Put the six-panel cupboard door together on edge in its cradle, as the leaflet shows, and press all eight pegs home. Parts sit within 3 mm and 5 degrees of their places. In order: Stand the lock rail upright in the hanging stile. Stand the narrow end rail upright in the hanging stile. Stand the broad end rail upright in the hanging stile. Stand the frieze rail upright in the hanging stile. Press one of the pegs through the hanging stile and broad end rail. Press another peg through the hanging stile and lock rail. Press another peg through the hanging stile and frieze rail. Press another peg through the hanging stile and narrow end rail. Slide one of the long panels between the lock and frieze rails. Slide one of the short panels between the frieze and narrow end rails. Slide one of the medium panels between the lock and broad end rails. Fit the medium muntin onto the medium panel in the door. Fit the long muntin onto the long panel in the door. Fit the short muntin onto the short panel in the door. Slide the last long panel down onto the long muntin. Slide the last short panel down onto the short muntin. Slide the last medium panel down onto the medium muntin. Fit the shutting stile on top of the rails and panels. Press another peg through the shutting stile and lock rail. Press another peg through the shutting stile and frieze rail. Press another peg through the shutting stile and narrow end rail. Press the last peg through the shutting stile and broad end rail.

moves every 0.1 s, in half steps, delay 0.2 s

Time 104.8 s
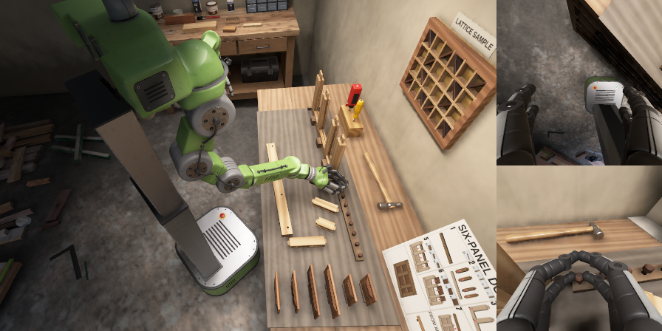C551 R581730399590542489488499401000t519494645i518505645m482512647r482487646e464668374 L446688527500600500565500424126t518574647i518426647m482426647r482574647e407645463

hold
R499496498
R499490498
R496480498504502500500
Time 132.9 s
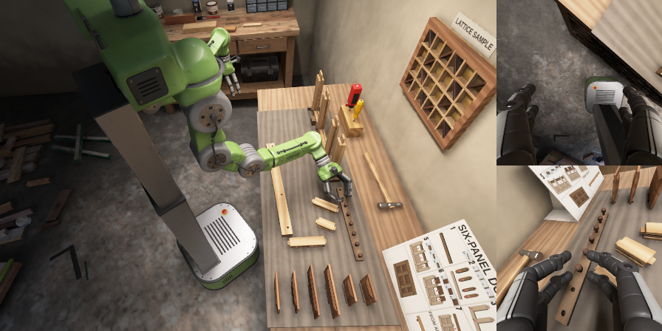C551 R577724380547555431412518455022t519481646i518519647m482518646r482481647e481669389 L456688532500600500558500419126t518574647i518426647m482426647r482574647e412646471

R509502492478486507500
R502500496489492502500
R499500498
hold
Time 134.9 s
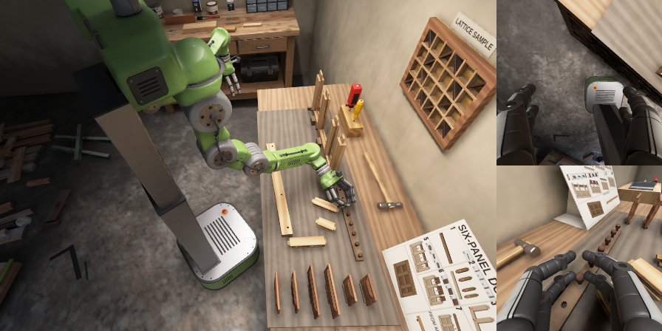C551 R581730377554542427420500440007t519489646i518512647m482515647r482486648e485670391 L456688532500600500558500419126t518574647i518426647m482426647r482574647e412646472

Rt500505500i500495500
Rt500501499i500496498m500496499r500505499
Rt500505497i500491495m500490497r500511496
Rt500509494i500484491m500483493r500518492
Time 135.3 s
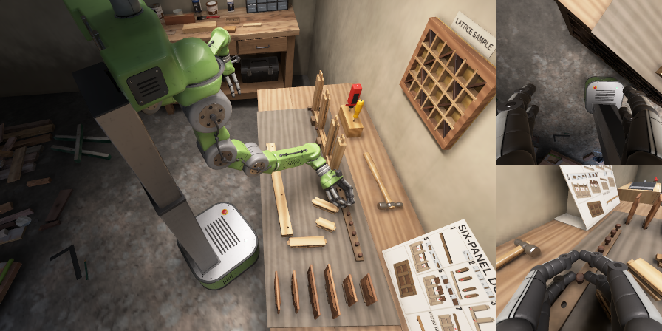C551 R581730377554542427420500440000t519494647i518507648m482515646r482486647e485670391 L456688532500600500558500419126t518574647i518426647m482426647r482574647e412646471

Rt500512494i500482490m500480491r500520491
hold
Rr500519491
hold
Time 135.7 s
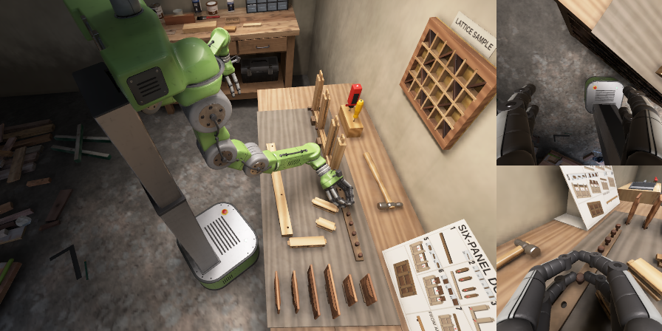C551 R581730377554542427420500440000t519494645i518505646m482514646r482488646e485670391 L456688532500600500558500419126t518574647i518426647m482426647r482574647e412646471

R497492499
R498484501502502499500
R497474502508506497500
R492470503516510495500
R484476508530520488500
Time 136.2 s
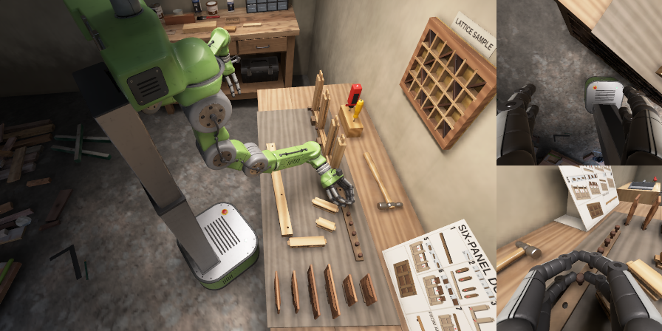C551 R581728378553543427419501441000t519494645i518505646m482514646r482489646e485670391 L456688532500600500558500419126t518574647i518426647m482426647r482574647e412646471

R476484515542530483500
R467492523548536482500
R460500530552540481500
R455506538552544481500
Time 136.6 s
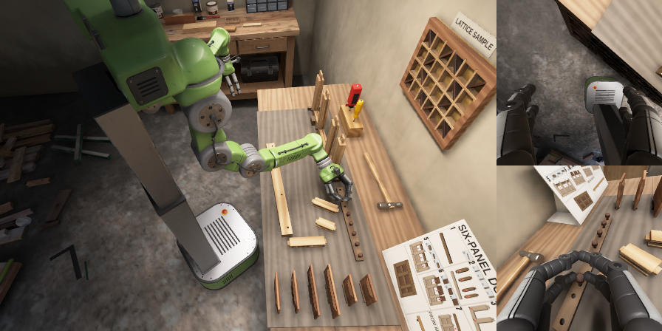C551 R577724380546556431412522459000t519494645i518505646m482514646r482489646e482669389 L456688532500600500558500419126t518574647i518426647m482426647r482574647e412646471

R454508543549546481500
R454510550548546479500
R453512553547546480500
R455512559547548480500
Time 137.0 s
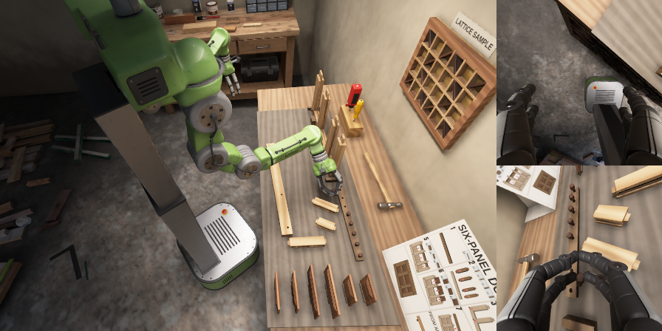C551 R567726390535574443410544502000t519494645i518505646m482514646r482489646e479669388 L456688532500600500558500419126t518574647i518426647m482426647r482574647e412646472

R456512565547550480500
R460512575545550481500
R462512583545550481500
R466512590547548480500
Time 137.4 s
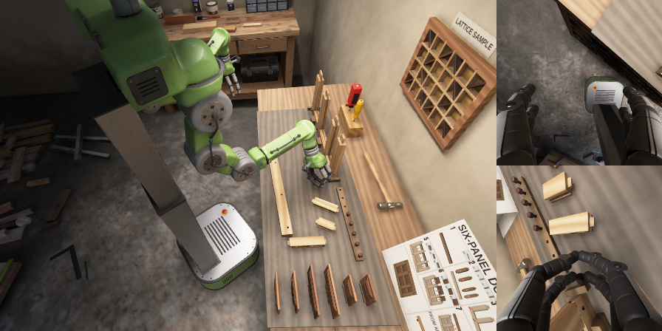C551 R558728402531585458424549543000t519494645i518505646m482514646r482489646e474671387 L456688532500600500558500419126t518574647i518426647m482426647r482574647e412646472

R471512594546548479500
R480512600546550479500
R488514602547548480500
R498516595546546483500
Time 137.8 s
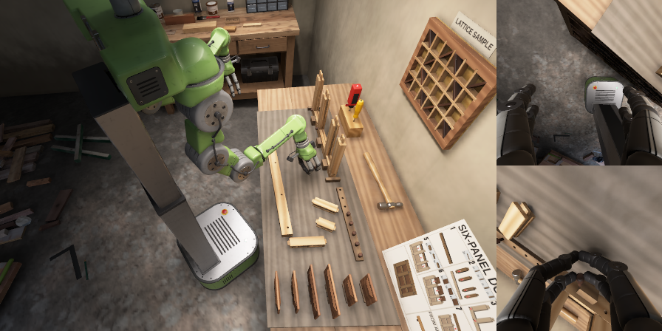C551 R551731425533592478459535584000t519494645i518505646m482514646r482489646e472673387 L456688532500600500558500419126t518574647i518426647m482426647r482574647e412646472

R509518582544542484500
R515516557535530488500
R515512531525520494500
R509506511514510496500
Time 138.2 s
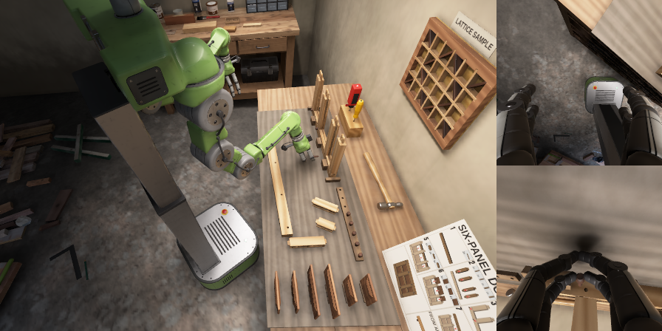C551 R552735445540591495493508599000t519494645i518505646m482514646r482489646e473674391 L456688532500600500558500419126t518574647i518426647m482426647r482574647e412646472

hold
hold
hold
R500500500
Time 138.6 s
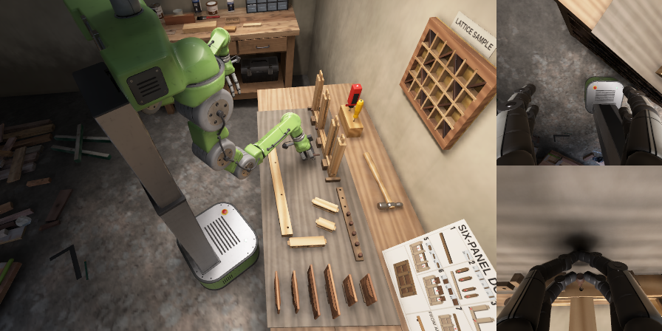C551 R553736447542591500500500600000t519494645i518505646m482514646r482489646e473675392 L456688532500600500558500419126t518574647i518426647m482426647r482574647e412646471

R507500500
R517500501
R522500501
R522500501
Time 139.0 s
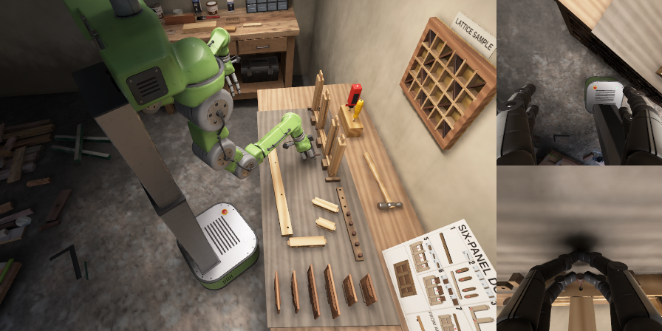C551 R555736448543591500500500600000t519494645i518505646m482514646r482489646e474675392 L455688532500600500558500419126t518574647i518426647m482426647r482574647e412646472

R522500498
R522498498
R522498498
R522498498
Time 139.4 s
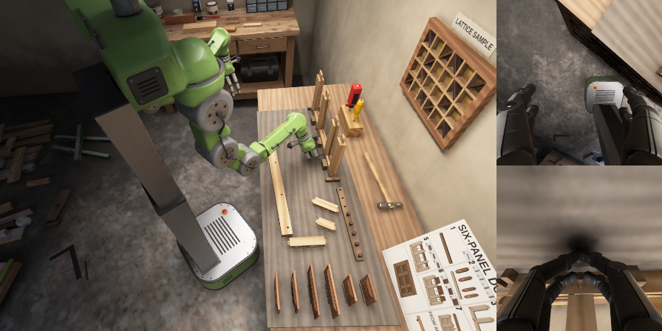C551 R560737448542591500500500600000t519494645i518505646m482514646r482489646e477674394 L456688532500600500558500419126t518574647i518426647m482426647r482574647e412646471

R523498500
R518500498
R511500498
hold
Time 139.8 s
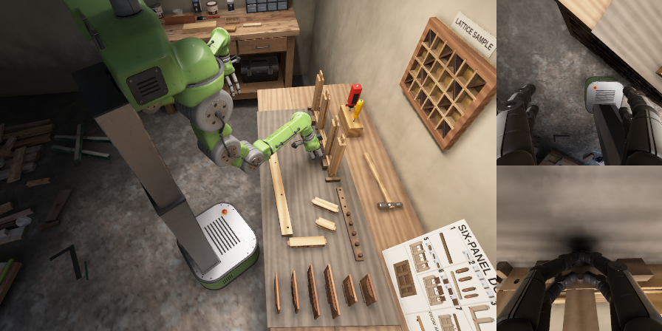C551 R565737448542591500500500600000t519494645i518505646m482514646r482489646e481673396 L455688532500600500558500419126t518574647i518426647m482426647r482574647e412646471

R501500497
R496500498i500484491m500482492
Rt500505496i500490494m500487494r500513494
Rt500495500i500503499m500496499r500502499
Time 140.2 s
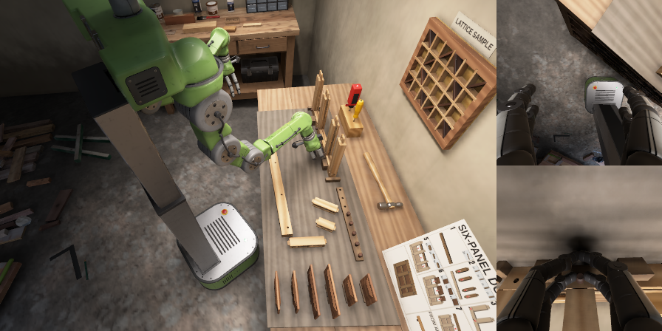C551 R565737448543590500500500600000t519494645i518505646m482514646r482489646e481673397 L455688532500600500558500419126t518574647i518426647m482426647r482574647e412646472

Rt500489501i500512501m500503500r500494500
Rt500489502i500513502m500504501r500493501
Rm500504500r500493500
Rr500493501
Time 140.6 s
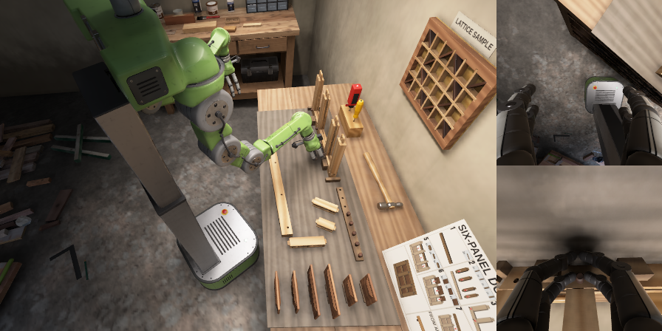C551 R565737448543590500500500600008t519487646i518511645m482515646r482487646e481673397 L456688532500600500558500419126t518574647i518426647m482426647r482574647e412646471

Rm500501500
Rr500494501
R498500497r500493502
hold
Rr500493502
hold
Rr500493502
R490500495
R481498493498498501500r500492502
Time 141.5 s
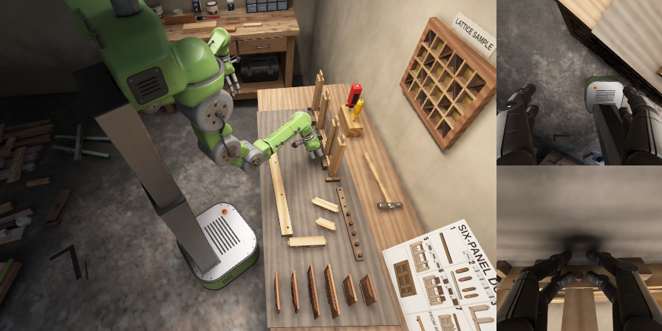C551 R565736448543590500499500600020t519482647i518518647m482518646r482483646e481673397 L455688532500600500558500419126t518574647i518426647m482426647r482574647e412646471

R470492490492492505500
R459488483482484509500
R461484472471474511500
R467482459462464514500r500503499
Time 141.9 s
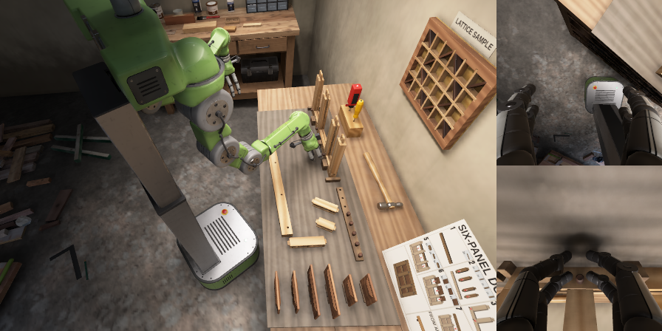C551 R561736447541591499497503600020t519482647i518518647m482518647r482480647e479673395 L456688532500600500558500419126t518574647i518426647m482426647r482574647e412646471

R479482447456460520500r500505499
R486484436456458523500r500505499
R493486429457456525500
R499488423457454525500
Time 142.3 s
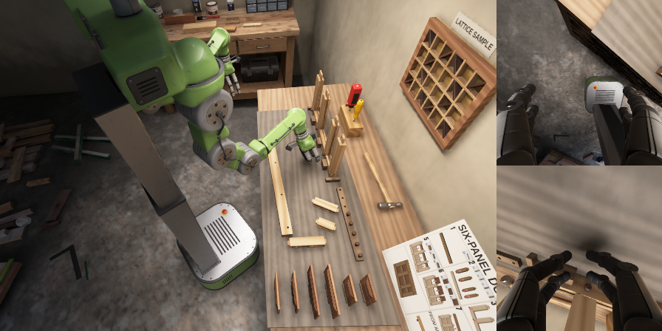C551 R554732438534593483471527592020t519482647i518518647m482518647r482478647e478672395 L455688532500600500558500419126t518574647i518426647m482426647r482574647e412646471

R508488419458456524500
R513490416458456524500
R520488415459454526500
R527488412458454527500e514484496 Le501502502
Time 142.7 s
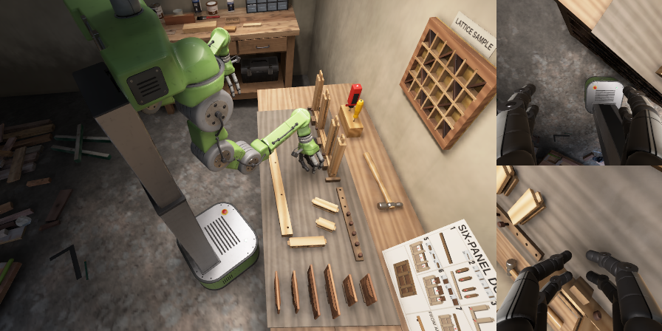C551 R554730422526590465437543564020t519482647i518518647m482518647r482481647e479670394 L456688532500600500558500419126t518574647i518426647m482426647r482574647e412646471

R535490412457454525500
R539488412457454522500
R542490410454456521500
R548488411453458520500
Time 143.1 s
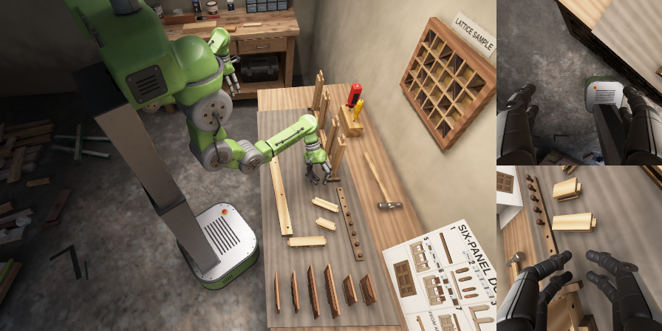C551 R559728403525581447413542524020t519482647i518518647m482518647r482481647e481667392 L455688532500600500558500419126t518574647i518426647m482426647r482574647e412646472

R552488413452460521500
R553490412450462522500
R553492422452466521500
R547496435455472519500
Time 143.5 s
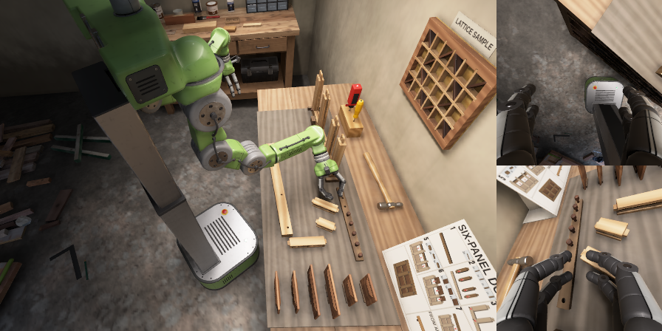C551 R570725383532565431405528483020t519482647i518518647m482518647r482481647e484667390 L456688532500600500558500419126t518574647i518426647m482426647r482574647e412646472

R532498454465480515500
R518498472476486510500
R507498489486492504500
R501498497
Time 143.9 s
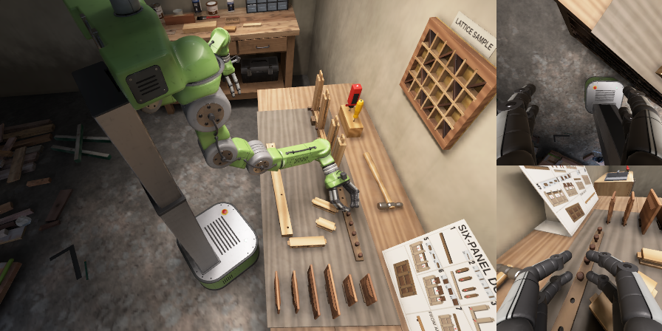C551 R580724368538546420409504459020t519482647i518518647m482518647r482481647e490667390 L456688532500600500558500419126t518574647i518426647m482426647r482574647e412646472

hold
hold
R498512497502500499500
R498526497
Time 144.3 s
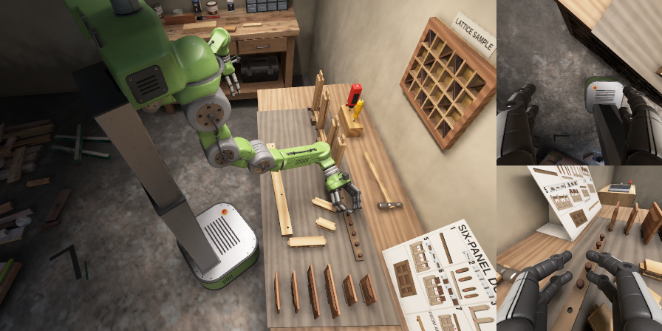C551 R581724367540542419410499455020t519482647i518518647m482518647r482481647e491667390 L456688532500600500558500419126t518574647i518426647m482426647r482574647e412646471

R498528497
R497522499
R497512499
hold
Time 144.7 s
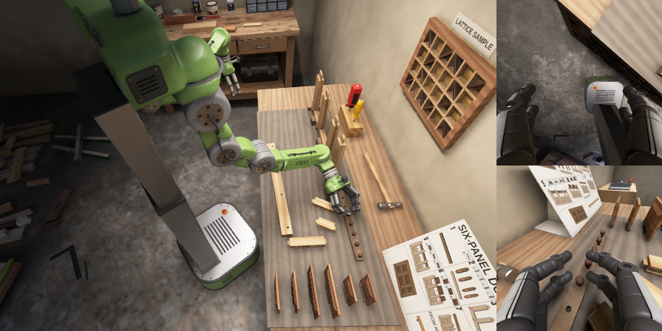C551 R581728367540542419410500456020t519482647i518518647m482518647r482481647e492667391 L456688532500600500558500419126t518574647i518426647m482426647r482574647e412646472

hold
Rt500504500i500497500m500497500r500504500
Rt500506500i500494500m500495500r500506500
Rt500506500r500506500
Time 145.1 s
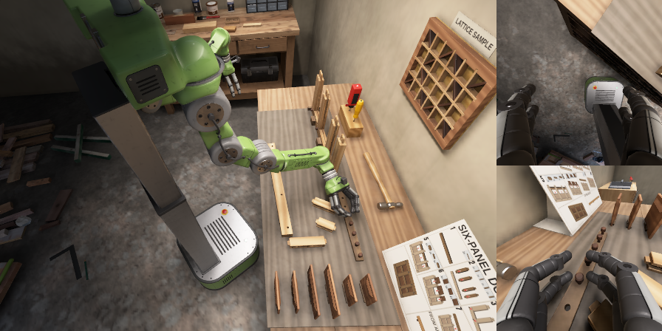C551 R581730367540542419410500455020t519482647i518518647m482518647r482481647e493667391 L456688532500600500558500419126t518574647i518426647m482426647r482574647e412646472

Rt500506500i500494500m500495500r500506500
Rt500506500i500494500m500498500r500503500
Rt500506500i500494500m500500499r500501499
Rt500505500i500494500
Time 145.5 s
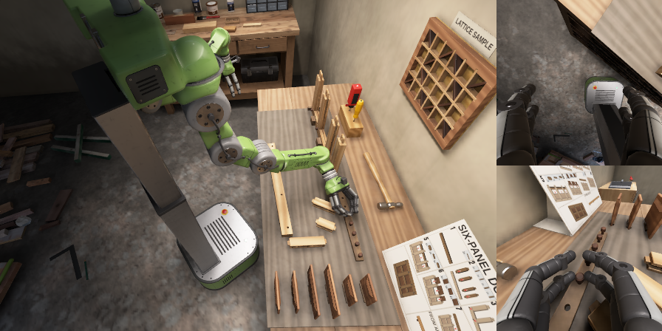C551 R581730367540542419410500455008t519489647i518512647m482515647r482486647e493667391 L456688532500600500558500419126t518574647i518426647m482426647r482574647e412646472

Rt500502499i500497499m500495499r500506498
Rt500505497i500492496m500488497r500513496
Rt500510494i500485491m500482493r500519492
Rt500513493i500482490m500478490r500522490
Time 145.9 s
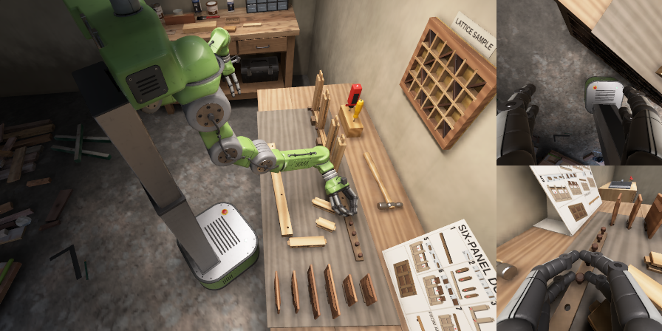C551 R581730367540542419410500455000t519494647i518508647m482515646r482486647e493667391 L456688532500600500558500419126t518574647i518426647m482426647r482574647e412646472

hold
Rt500511494
hold
R500492500
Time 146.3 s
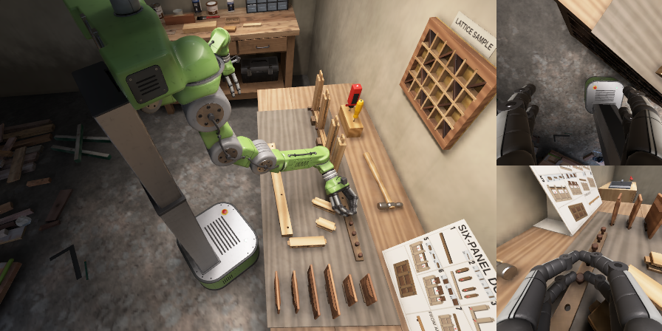C551 R581730367540542419410500455000t519495646i518506646m482513647r482488647e493667391 L456688532500600500558500419126t518574647i518426647m482426647r482574647e412646472

R498484501
R493474504505504497500
R486466509514508491500
R477466519526514486500
R467474530538522481500
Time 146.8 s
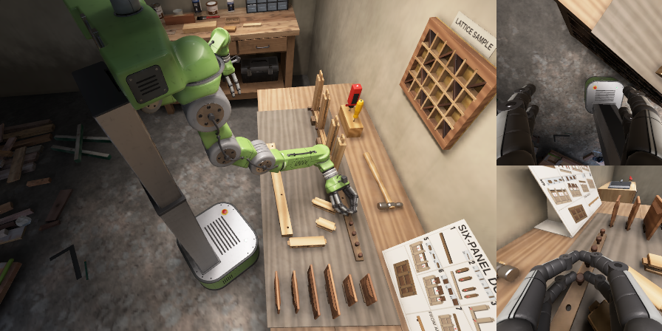C551 R581728367540543419410500456000t519495646i518506646m482513647r482489647e491667391 L456688532500600500558500419126t518574647i518426647m482426647r482574647e412646472

R461486539544528477500
R457494544549534472500
R457500548549538472500
R457504553548540475500
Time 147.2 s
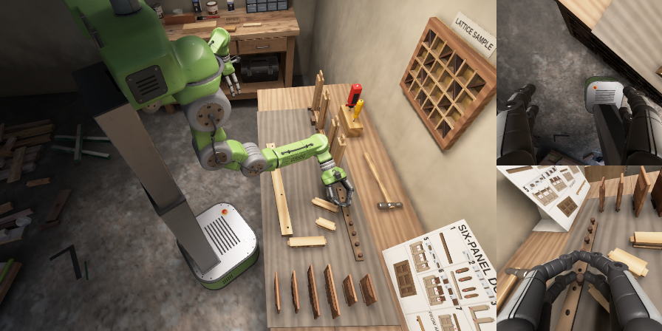C551 R574722374536559427407524474000t519495646i518506646m482513647r482489647e483668388 L455688532500600500558500419126t518574647i518426647m482426647r482574647e412646472

R459508554548542475500
R461510555546544476500
R466512555546546476500
R469514555546546476500
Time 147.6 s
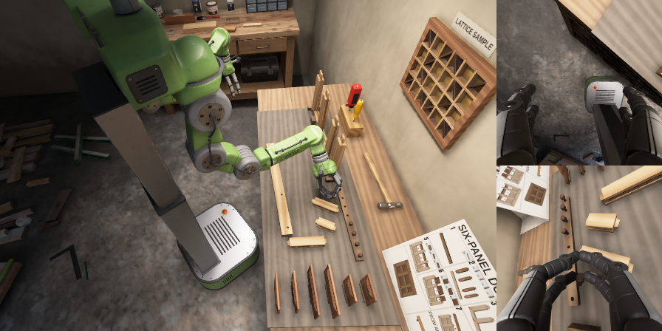C551 R565723386531576443412546514000t519495646i518506646m482513647r482489647e477669386 L456688532500600500558500419126t518574647i518426647m482426647r482574647e412646472

R469518555546546479500
R473520555546546479500
R477520554544546477500
R481520552546546479500
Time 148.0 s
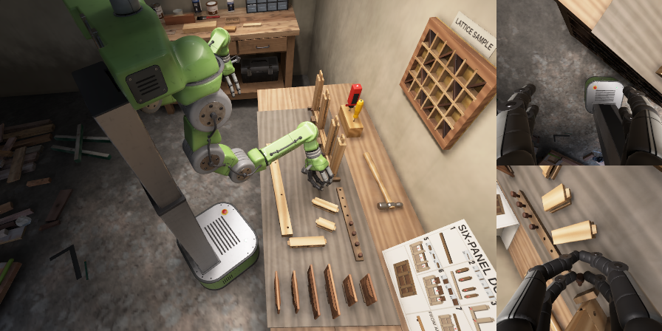C551 R558727399529587461433548557000t519495646i518506646m482513647r482489647e473671385 L456688532500600500558500419126t518574647i518426647m482426647r482574647e412646472

R484522550547546480500
R488524548547546480500
R493522542545542481500
R497520533543538482500
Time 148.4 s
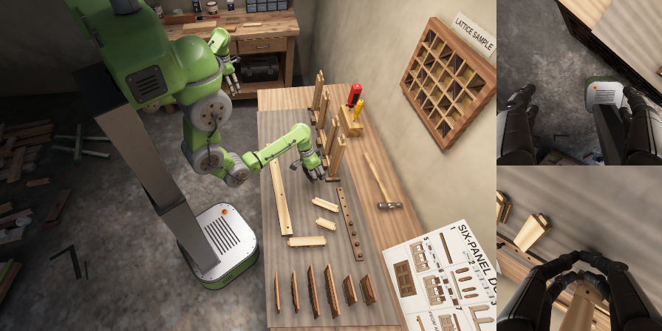C551 R554732411533592480466531589000t519495646i518506646m482513647r482489647e467673382 L456688532500600500558500419126t518574647i518426647m482426647r482574647e412646472

R499516522535530488500
R501510513524520492500
hold
R500502500503502498500
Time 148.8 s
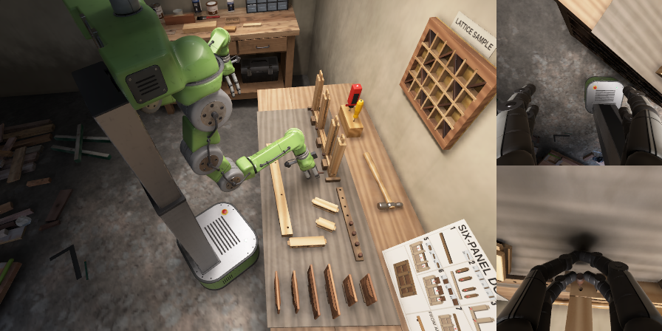C551 R553736419541591497495505600000t519495646i518506646m482513647r482489647e463676379 L456688532500600500558500419126t518574647i518426647m482426647r482574647e412646472

R499500498502500499500
R499500498
R502500499
R509500499
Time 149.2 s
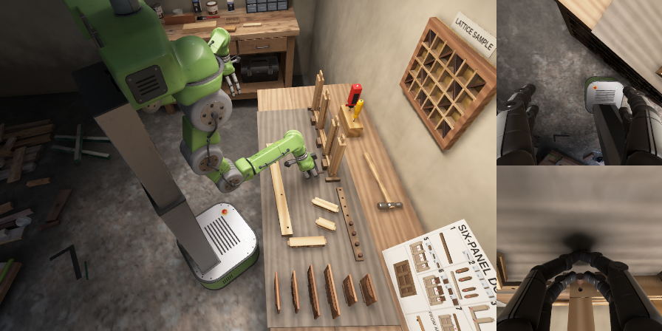C551 R553736420543590500499500600000t519495646i518506646m482513647r482489647e462676379 L456688532500600500558500419126t518574647i518426647m482426647r482574647e412646472

R515498498
R521498499
R523498500
R522500501
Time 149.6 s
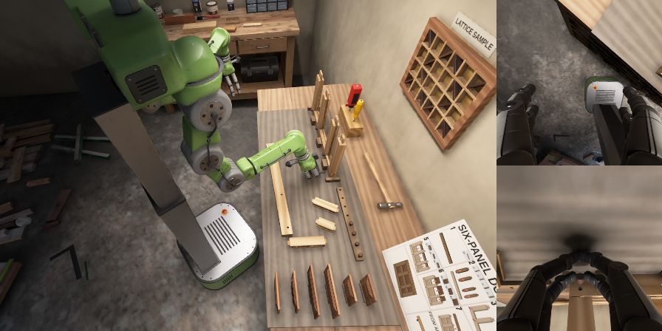C551 R555737420543590500499500600000t519495646i518506646m482513647r482489647e463676380 L456688532500600500558500419126t518574647i518426647m482426647r482574647e412646472

R521500499
R522498498
R525496498
R522498498
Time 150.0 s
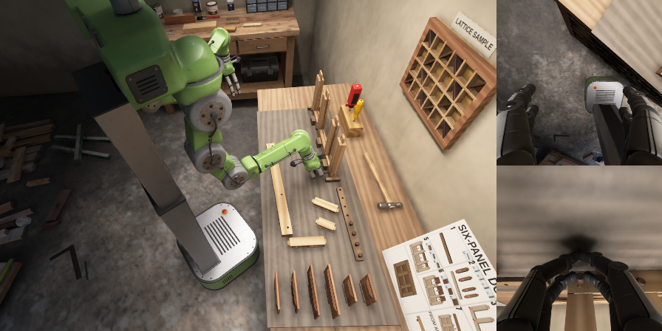C551 R561737420542591500499500600000t519495646i518506646m482513647r482489647e467676382 L456688532500600500558500419126t518574647i518426647m482426647r482574647e412646472

R519500500
R512500500
hold
R500500500
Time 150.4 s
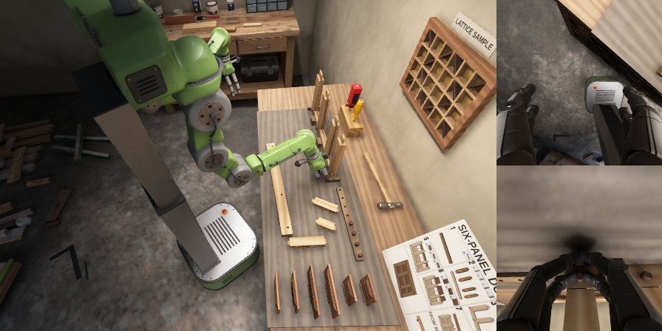C551 R565737420542591501499500600000t519495646i518506646m482513646r482488647e471675383 L455688532500600500558500419126t518574647i518426647m482426647r482574647e412646472

R497500499m500480491
R497500499t500505496i500490494m500485493r500515493
Rt500495500i500502499m500496498r500503498
Rt500488501i500511501m500504500r500495500
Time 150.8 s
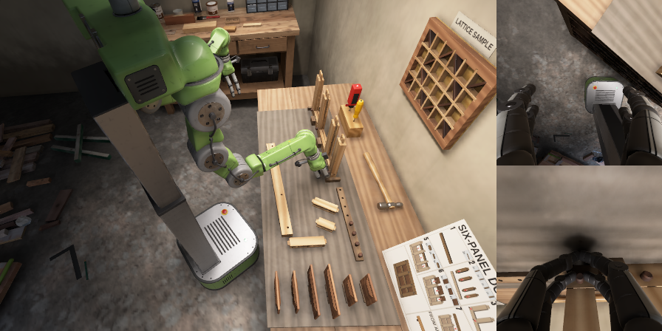C551 R565737420543590501499500600000t519495646i518506646m482513646r482488647e471675383 L456688532500600500558500419126t518574647i518426647m482426647r482574647e412646472

Ri500512502m500505500r500494500
Rt500492501m500505500r500494500
R497500499m500505501r500497500
Ri500502500m500505501
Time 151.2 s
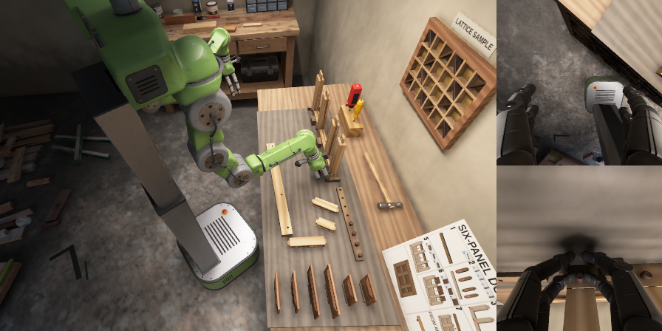C551 R565737420543590501499500600008t519487646i518511646m482514646r482486647e470675383 L456688532500600500558500419126t518574647i518426647m482426647r482574647e412646472

hold
Rm500505501
Rm500506501
R498500501
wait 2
R490498499m500507502
R481496496
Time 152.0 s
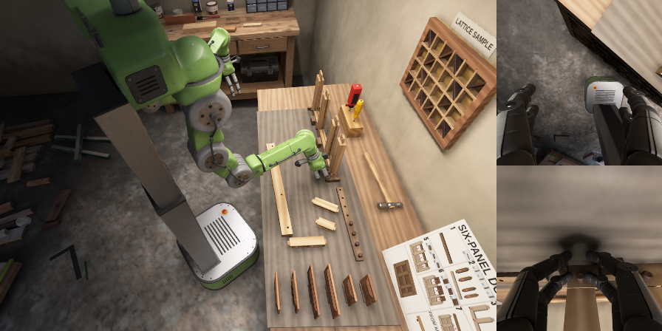C551 R565736420543590501500500600020t519482647i518518647m482516646r482482647e470675383 L456688532500600500558500419126t518574647i518426647m482426647r482574647e412646472

R473490477498494504500
R471482454496486505500i500501500m500505501
R475476423495476508500m500499500
R483470397495468510500m500496499
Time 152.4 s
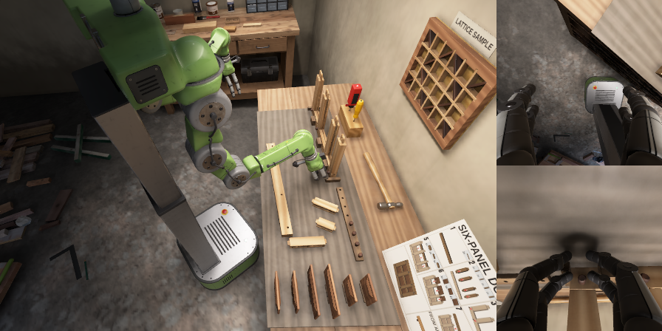C551 R562735418542591501498500600020t519482647i518518647m482522648r482482647e467675382 L456688532500600500558500419126t518574647i518426647m482426647r482574647e412646472

R490470386494462513500
R494472381494460513500
R496472380493458511500
R496472380490458511500
